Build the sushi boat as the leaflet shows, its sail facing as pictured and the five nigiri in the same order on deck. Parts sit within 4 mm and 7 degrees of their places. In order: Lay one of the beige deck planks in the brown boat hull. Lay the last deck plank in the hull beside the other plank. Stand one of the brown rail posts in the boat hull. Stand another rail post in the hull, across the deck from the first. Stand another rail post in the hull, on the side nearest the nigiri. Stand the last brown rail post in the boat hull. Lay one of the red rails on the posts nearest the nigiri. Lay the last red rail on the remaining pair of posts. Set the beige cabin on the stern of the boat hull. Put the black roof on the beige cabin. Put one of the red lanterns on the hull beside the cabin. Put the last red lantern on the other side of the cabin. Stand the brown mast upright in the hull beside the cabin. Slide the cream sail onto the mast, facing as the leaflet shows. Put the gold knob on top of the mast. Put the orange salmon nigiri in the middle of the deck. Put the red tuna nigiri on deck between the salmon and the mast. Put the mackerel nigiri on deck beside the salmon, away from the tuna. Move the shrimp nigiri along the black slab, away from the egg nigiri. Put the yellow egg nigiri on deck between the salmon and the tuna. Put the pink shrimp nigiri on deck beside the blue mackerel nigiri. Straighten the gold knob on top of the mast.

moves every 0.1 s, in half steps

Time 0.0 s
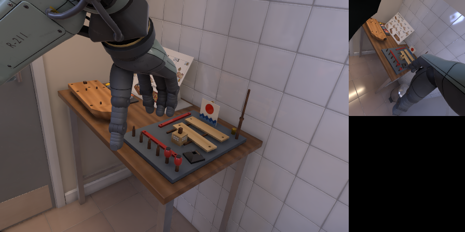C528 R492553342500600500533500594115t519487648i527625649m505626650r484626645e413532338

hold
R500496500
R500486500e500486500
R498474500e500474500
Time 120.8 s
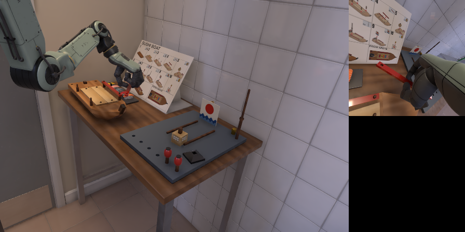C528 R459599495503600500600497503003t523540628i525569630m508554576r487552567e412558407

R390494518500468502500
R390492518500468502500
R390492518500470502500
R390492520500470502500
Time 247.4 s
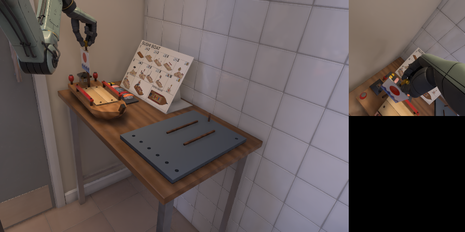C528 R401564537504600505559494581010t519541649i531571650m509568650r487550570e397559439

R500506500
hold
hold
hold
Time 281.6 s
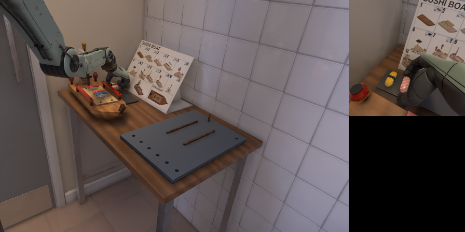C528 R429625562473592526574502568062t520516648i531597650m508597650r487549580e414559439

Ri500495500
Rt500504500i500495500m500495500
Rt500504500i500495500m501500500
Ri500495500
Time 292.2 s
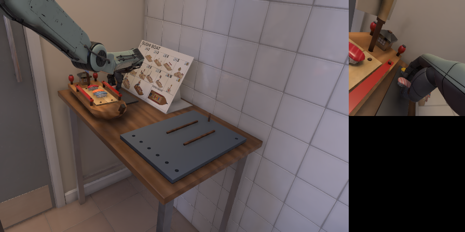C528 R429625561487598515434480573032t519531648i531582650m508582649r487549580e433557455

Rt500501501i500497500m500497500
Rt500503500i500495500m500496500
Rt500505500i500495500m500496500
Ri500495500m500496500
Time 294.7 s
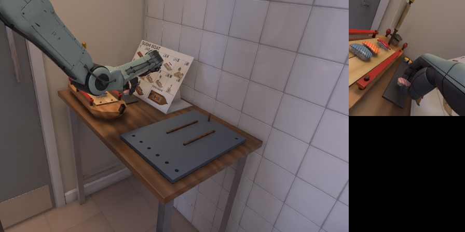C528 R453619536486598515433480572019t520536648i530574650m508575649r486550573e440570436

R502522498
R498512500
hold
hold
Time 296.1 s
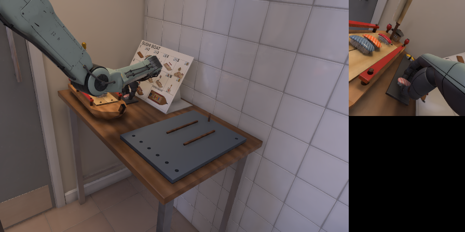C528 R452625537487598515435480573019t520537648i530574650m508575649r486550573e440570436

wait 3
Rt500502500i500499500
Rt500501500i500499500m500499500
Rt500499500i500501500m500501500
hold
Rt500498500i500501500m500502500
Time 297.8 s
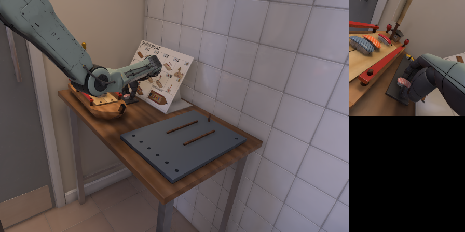C528 R452624537487598515435480574032t519529649i530579650m508580650r486550573e439570436

R500468500t501500500i500502500m500501500r500500501
R500456498t500502500r500499504
R496448504m500501500r500499505
R482440516496500498500r500499504
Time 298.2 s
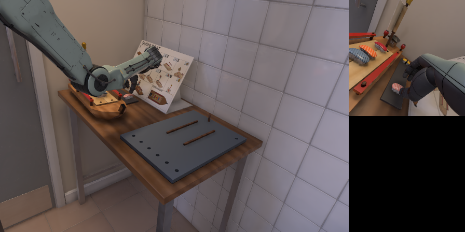C528 R452614537487598514435481574032t519530649i531581650m508581650r487549578e439570436

R465440535494500495500
R446452555494498495500r500500501
R433462568494498495500
R429466572494500495500
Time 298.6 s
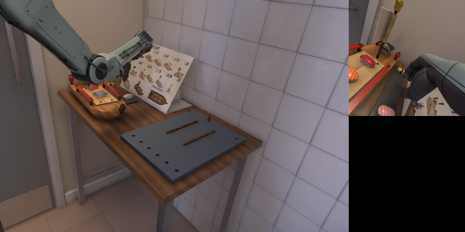C528 R439603550491599510434487574032t519531649i531581650m508581650r487549579e436565446

R429468572496500496500
R431468572497500494500
R431472570497500494500
R433482566496498496500
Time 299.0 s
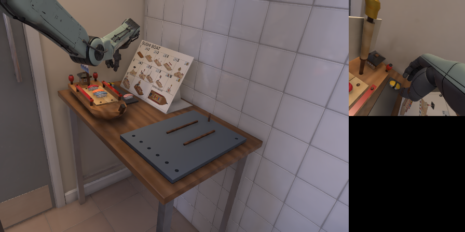C528 R424597566495600505433493574032t519531649i531581650m508581650r487549579e430553460

R447500553496498496500
R473520528498500496500
R495530506
R504520498
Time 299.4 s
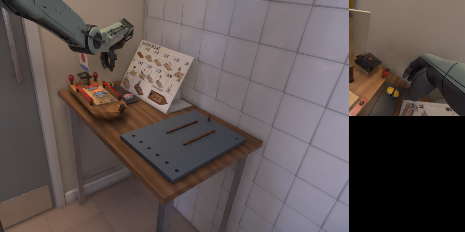C528 R419601571497600503433496574032t519531649i531581650m508581650r487549579e426545466

R504506498500500500500
hold
hold
hold
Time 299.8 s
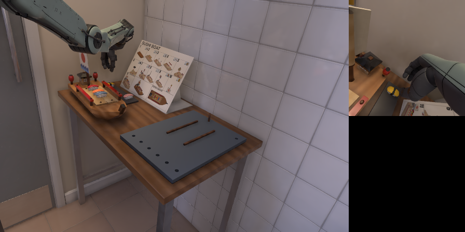C528 R419602571497600503433496574032t519531649i531581650m508581650r487549579e426545467

hold
hold
hold
R500508500e500510498
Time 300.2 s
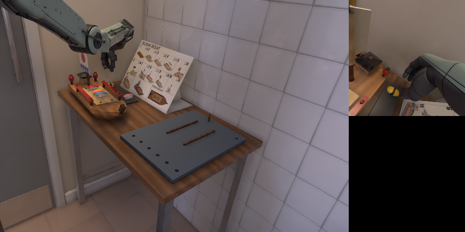C528 R419602571497600503433496574032t519531649i531581650m508581650r487549579e426545466

R500522500e500524498
R500538500e500538498
R500546500e500544498
R500548500e500546498
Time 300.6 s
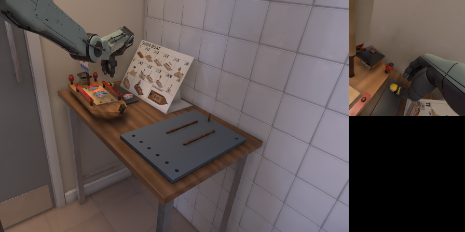C528 R419611571497600503433496574032t519531649i531581650m508581650r487549579e426552466

R500542500e500544498
R500530500e500540498
R500514500
hold
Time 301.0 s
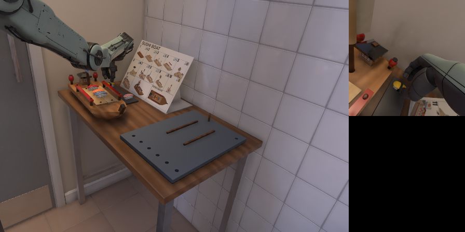C528 R419616571497600503433496574032t519531649i531581650m508581650r487549579e426560466

hold
hold
hold
R500514500
R500526498500498500500
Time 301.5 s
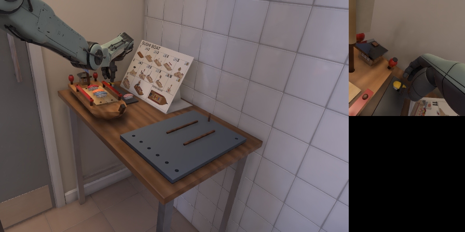C528 R419617571497600503433496574032t519531649i531581650m508581650r487549579e426559467

R500528498
R502526500
R502522500
R500518500
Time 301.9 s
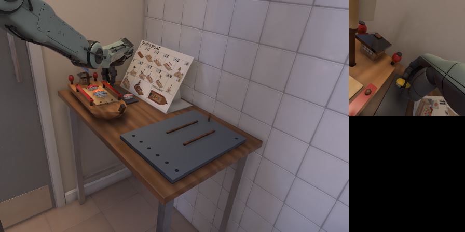C528 R419623571497600503432496573032t519531649i531581650m508581650r487549579e426558467

R500512500
R500506500
R500502500
hold
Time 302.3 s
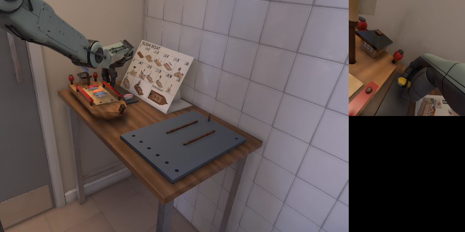C528 R419625571497600503432496573032t519531649i531581650m508581650r487549579e426558467

Rt500502500i500498500m500499500
Rt500505500i500495500m500495500
Rt500505500i500495500
Rt500505500i500494500m500495500
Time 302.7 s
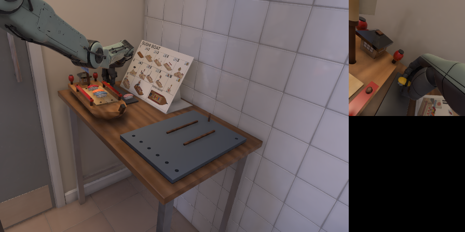C528 R419625571497600503432496573023t520535649i531577650m508577650r487549579e426558467

Rt500504500i500494500m500495500
Rt500501500i500499500m499500500
Rt500505498i500499499m500499499r500500499
Rr500500497
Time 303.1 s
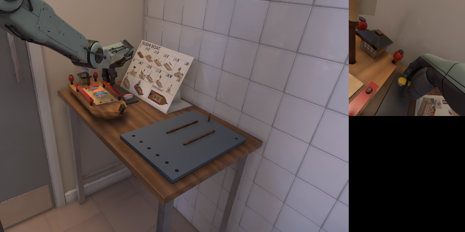C528 R419625571497600503432496573021t519536649i531576650m508576650r487549579e426558467

Rt501506499i500496499m500497499r500500496
hold
Rr500501497
hold
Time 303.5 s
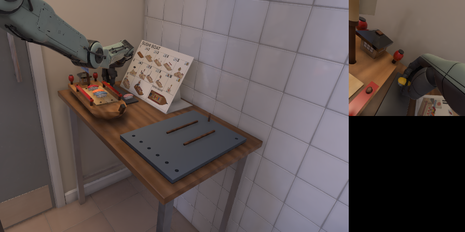C528 R419625571497600503432496573021t519536649i531575650m508576650r486549574e426558467

hold
R502480498
R507460493
R525462472
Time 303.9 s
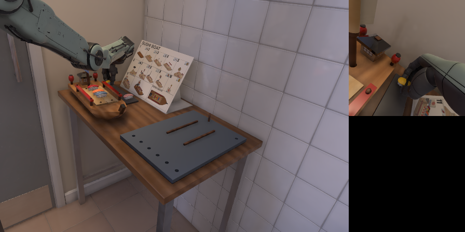C528 R420620570497600503432496573021t519536649i531575650m508576650r486550574e427560466

R545476452
R560484439
R571486430
R573492429
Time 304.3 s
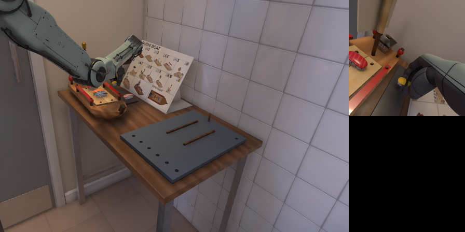C528 R434616556497600504432495573021t519536649i531575650m508576650r486550574e431571456

R565504434
R549518452
R524530478
R505530494
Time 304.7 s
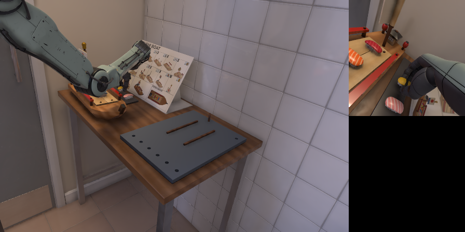C528 R442620547497600503432495573021t519536649i531575650m508576650r486550574e435577449

R498518500500500500500
hold
hold
hold
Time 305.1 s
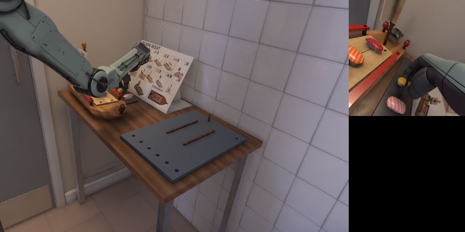C528 R442622547497600504432495573021t519536649i531575650m508576650r486550574e435577448

hold
R500510500498506500500
R500518500498510500500
R500516498500508500500
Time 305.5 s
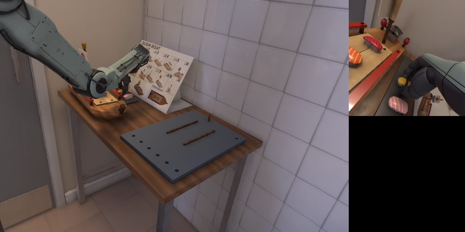C528 R442624547497600503435496576021t519536649i531575650m508576650r487550574e435578448

R500510500
R500506500
R500504500
hold
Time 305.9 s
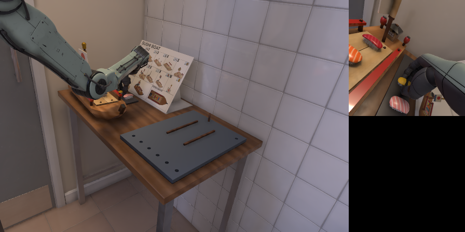C528 R442625548497600503436496577021t519536649i531575650m508576650r486550574e434579447

hold
Rt501504499i499498499m500498500
Rt500501500i500499500m500499500
Rt500499500i500501500m500501500
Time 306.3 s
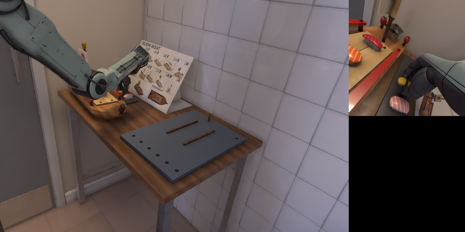C528 R442625548497600503436496577022t519535649i531575650m508576650r487550574e434579447

hold
Rt500499500i500501500m500501500
Rt500499500i500501500m500501500
Rt500497500i500503500m500503500
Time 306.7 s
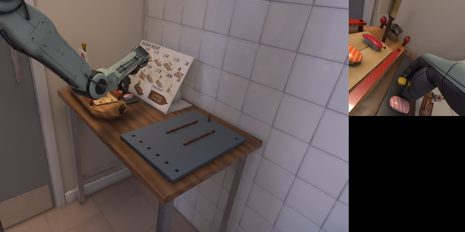C528 R442625548497600503436496577025t519534649i531577650m508578650r486550574e434579447

Rt500496500i500505500m500505500r500499502
Rm500503500r500499504
Rt500499500r500499504
Rr500500503
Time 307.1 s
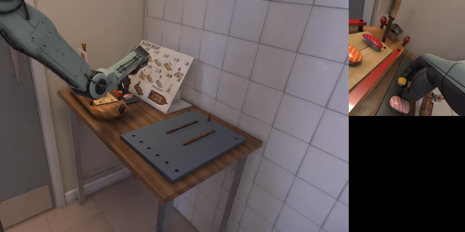C528 R442625548497600503436496577032t519530649i531581650m508581650r487549578e434579447

Rr500500502
hold
Rr500500501
R500496500
R500484500
R500468498i499500500m500501500
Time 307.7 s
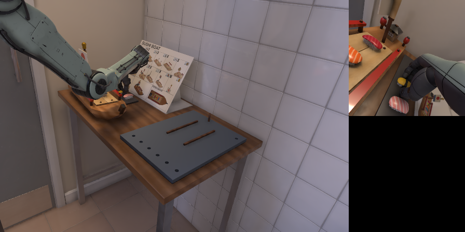C528 R442624548497600503436496577032t519530649i531581650m508581650r487549579e434579447

R500460498500502500500t500497500i499504500m500504500
R500462500500506500500t500493500i500507500m500507500
R500474500498516502500t500490500i500510500m500510500
R500486500498528504500t500489500i500510500m500511500
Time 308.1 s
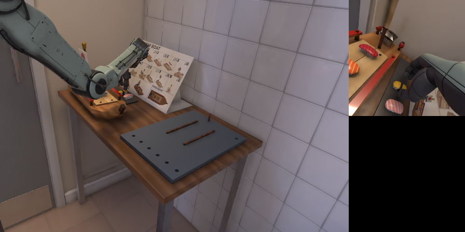C528 R442616547497600503441496581046t519524649i531589650m508589650r487549579e434579447

R500492500498534502500t500491500i500509500m500509500
R500492500500534502500
R500494500500534502500
R500494500500536502500
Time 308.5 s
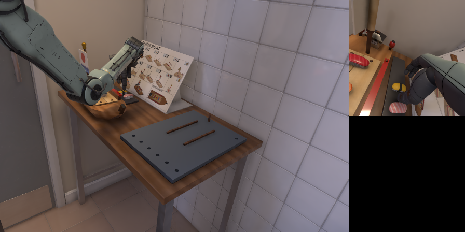C528 R442614547496600503464495593063t519515649i531597650m508597650r487549579e431584443

R500494500500534502500
R500492500500534502500
R500492498500534502500
R500492500500534502500
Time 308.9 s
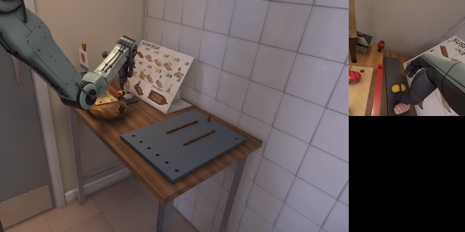C528 R442613547495600504491495599063t519515649i531597650m508598650r487549579e427587439

R500494500500534502500
R500494500500534502500
R502494498500536502500
R500496498500534502500
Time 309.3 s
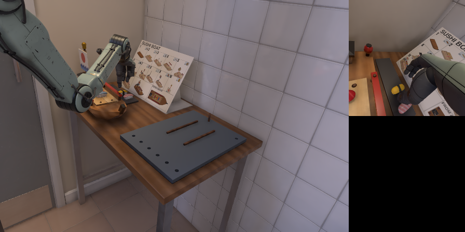C528 R442611547494600506519495598063t519515649i531597650m508598650r487549579e423589437

R500498498500534502500
R500500500502534502500
R498502500502534502500
R500504498500534502500
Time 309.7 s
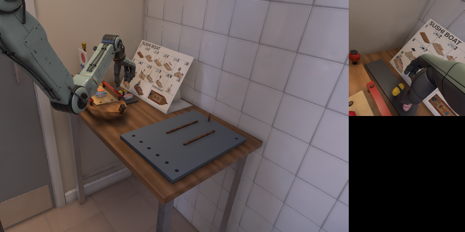C528 R442611547493599508544495590063t519515649i531597650m508598650r487549579e420590436

R500506500500534502500
R500508500502534502500
R498508500502534500500
R500508498502530500500
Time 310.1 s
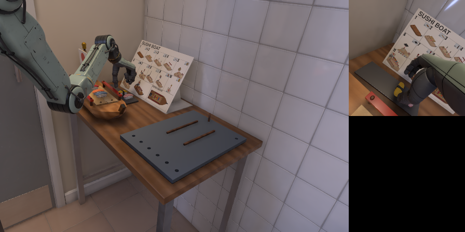C528 R443613547494599511567496574063t519515649i531597650m508598650r487549579e416590437

R498514500500518500500
R500522500500508500500
R500516500
R500506498500500500500
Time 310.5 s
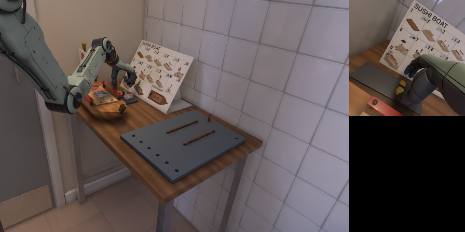C528 R442616547495599512573495568063t519515649i531597650m508598650r487549579e415591436

hold
hold
hold
R502510502500504500500
R502522500500508500500
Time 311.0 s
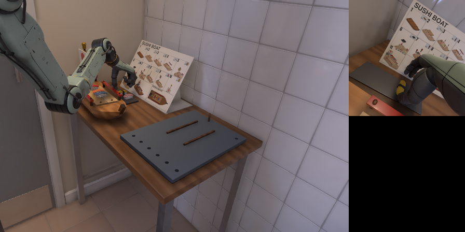C528 R443617547495599512574495567063t519515649i531597650m508598650r487549579e415591436

R500526500
R500526500
R500522500
R500518500
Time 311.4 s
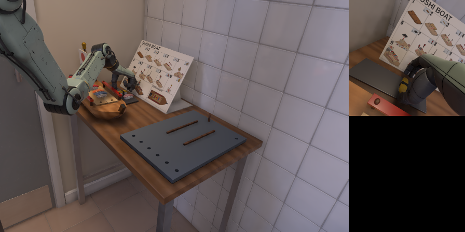C528 R443623547495599512575496565063t519515649i531597650m508598650r487549579e414592435

R500512500
R500508500
hold
hold
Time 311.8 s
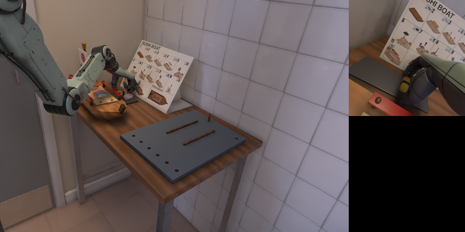C528 R443625547495599512575495566063t519515649i531597650m508598650r487549579e414592435

Rt501505500i500498500m500498500
Rt501509500i500495500m500495500
Rm500495500
Ri500494500m500495500
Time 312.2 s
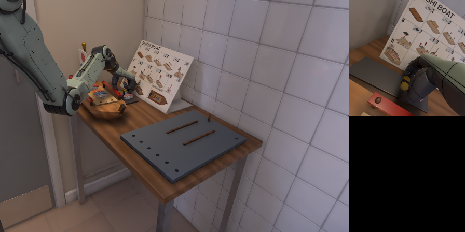C528 R443625547495599512575495565053t520521649i531593650m508593650r487549579e414592435

Rt500502499i500498499m500499499
Rt500504499i500498499m500499499r500500498
Rt500505499r500500496
Rm500498500
Rr500500497
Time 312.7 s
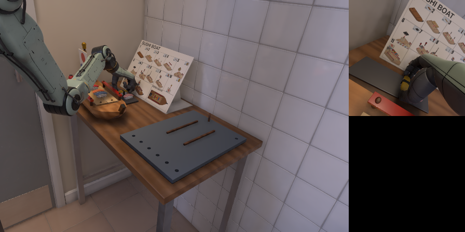C528 R443625547495599512575495565053t519522649i531593650m508594650r487549576e414592435

hold
hold
R500482500r500501499
R500458500
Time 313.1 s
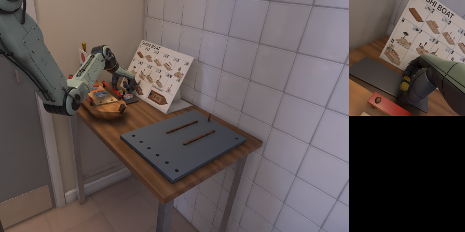C528 R443624547495599512575496565053t519522649i531593650m508594650r487549574e414592435

R500430500
R500410498500502500500
R496402496
R489402491498502500500
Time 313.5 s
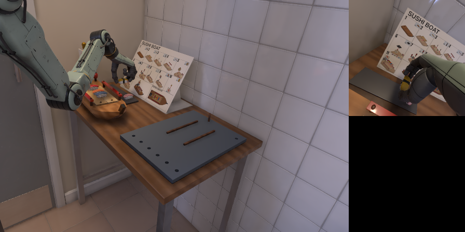C528 R442605547496599513576495565053t519522649i531593650m508594650r487550574e415588440

R471420471
R451446449
R436484434498502500500
R428512429
